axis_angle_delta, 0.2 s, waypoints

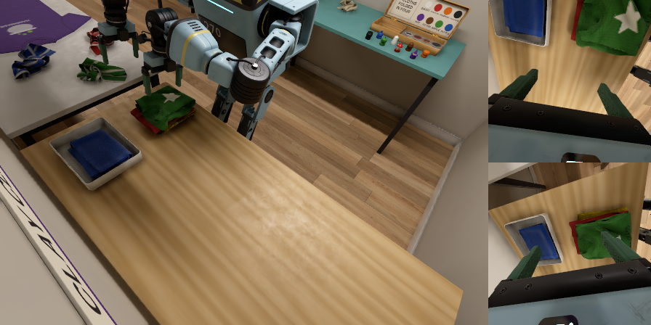R 441 -185 280, 14 0 -99, -99 -1 -14, 110. L 432 65 283, 14 -1 -99, -99 0 -14, 110. Base. Camera 832 748 844, -51 -37 -78, -68 72 10

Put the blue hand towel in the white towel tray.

right position: -3.2 -0.5 1.2; rotation: -0.02 1.00 0.00 3.5; gripper: 11.0
left position: -3.5 1.2 1.2; rotation: 0.03 1.00 0.01 3.6
base: 0.0 0.0 0.0
